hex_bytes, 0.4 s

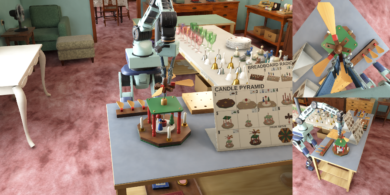R 90 511 1210, -1 100 0, -94 -1 34, 13. Base. Camera 794, -1 45 89, 100 2 0

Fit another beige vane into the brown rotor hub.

800800800800800800CBE800800800
